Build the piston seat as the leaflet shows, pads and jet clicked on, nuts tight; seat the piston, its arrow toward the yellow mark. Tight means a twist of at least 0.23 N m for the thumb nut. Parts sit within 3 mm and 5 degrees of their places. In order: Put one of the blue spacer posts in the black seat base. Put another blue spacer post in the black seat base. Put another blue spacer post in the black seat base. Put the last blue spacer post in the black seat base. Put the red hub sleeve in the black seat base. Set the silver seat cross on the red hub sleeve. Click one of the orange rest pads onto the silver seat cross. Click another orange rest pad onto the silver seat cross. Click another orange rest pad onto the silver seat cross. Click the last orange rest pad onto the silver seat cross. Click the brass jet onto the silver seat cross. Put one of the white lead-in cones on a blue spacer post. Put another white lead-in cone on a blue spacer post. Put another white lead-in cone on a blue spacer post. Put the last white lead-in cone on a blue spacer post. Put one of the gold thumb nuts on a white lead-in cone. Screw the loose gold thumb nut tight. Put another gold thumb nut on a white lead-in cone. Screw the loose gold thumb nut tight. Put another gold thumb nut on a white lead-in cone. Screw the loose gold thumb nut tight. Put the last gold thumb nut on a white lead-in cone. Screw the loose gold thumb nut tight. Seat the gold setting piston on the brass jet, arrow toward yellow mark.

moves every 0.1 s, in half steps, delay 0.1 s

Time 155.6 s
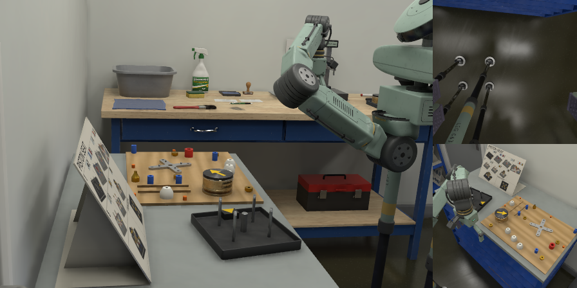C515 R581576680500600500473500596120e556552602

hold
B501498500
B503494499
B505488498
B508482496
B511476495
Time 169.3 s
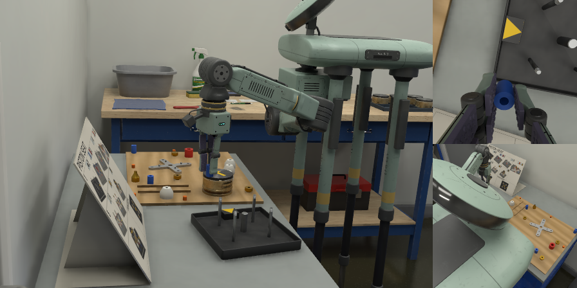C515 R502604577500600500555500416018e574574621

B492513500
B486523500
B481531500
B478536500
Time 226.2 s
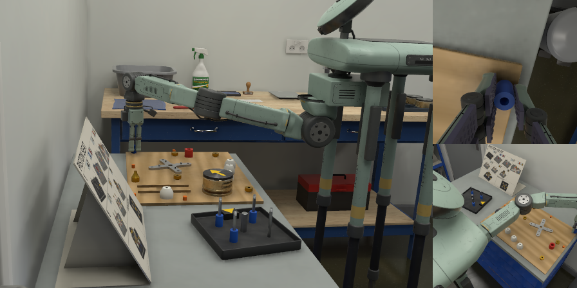C515 R428635731500600500462500593018e498580675

R502424499e508460514
R504408495e512452516
R514408478
R527426458
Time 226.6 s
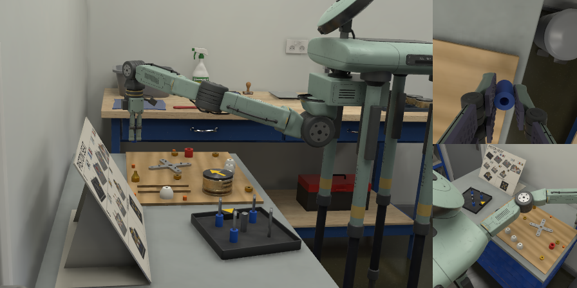C515 R428622730500600500462500593018e500574677

R541454431
R553476412e528472386
R560490402e537476377
R562496401e544482384
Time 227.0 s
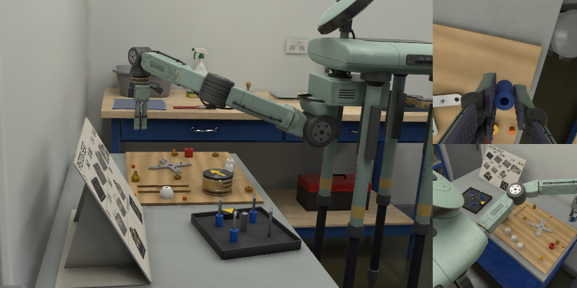C515 R435611718499600500462500593018e504567662

R563496403e550488392
R561498404e553492400
R563496400e560492402
R562496401e565494409
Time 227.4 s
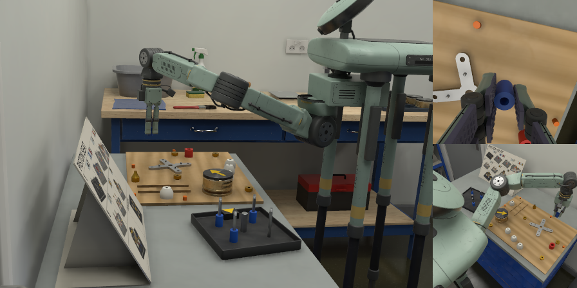C515 R450609696499600500462500593018e518563634

R560496402e568498416
R562496401e571500421
R562498401e576504425
R562496401e581502431
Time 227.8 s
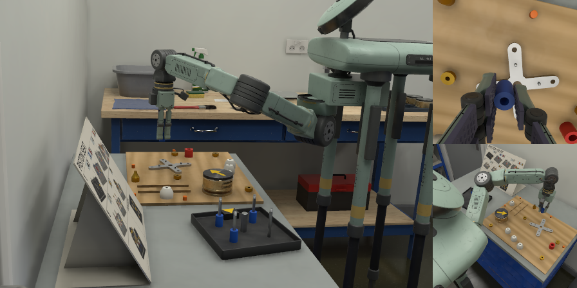C515 R462608676499600500462500593018e533563617

R563496400e585506436
R563496400e587510439
R562498401e587512447
R562498401e589512453
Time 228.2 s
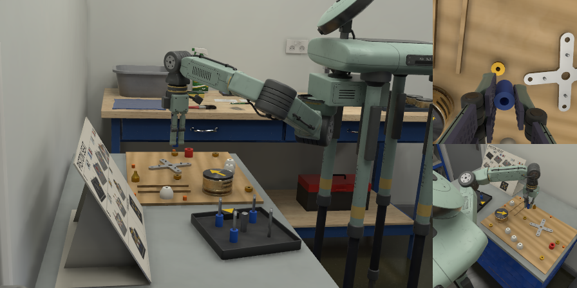C515 R474608659499600500462500593018e546564607

R563496400e590516457
R562494401e587516464
R560496402e585516470
R560498402e586520475
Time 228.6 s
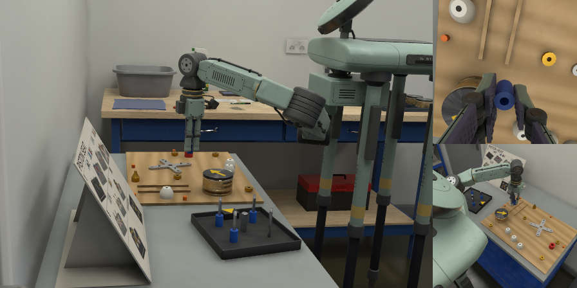C515 R487607639500600500462500593018e565567599

R562498401e585520480
R560496402e586500492
R560496402e590484501
R561494404e581492503
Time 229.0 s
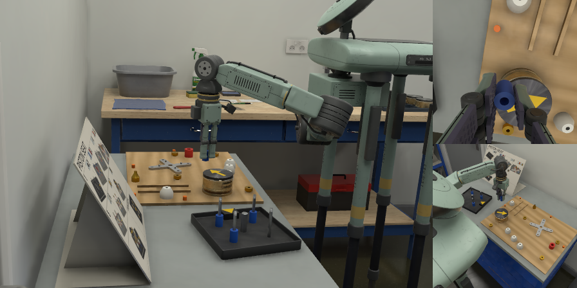C515 R499606619500600500462500593018e583570595

R562494401e572508500
R562496401e566512502
R562498401e567488513
R561496404e559484516
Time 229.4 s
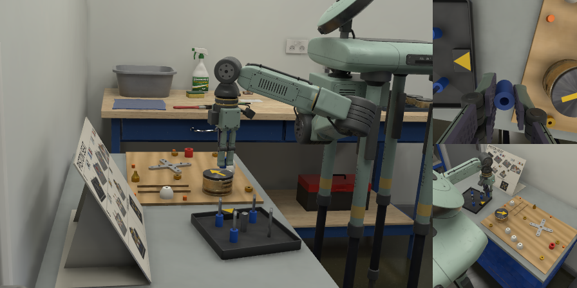C515 R514605597500600501462499593018e602569596

R560494402e551494512
R562496401e541510505
R562496401e532512504
R561496404e528510504
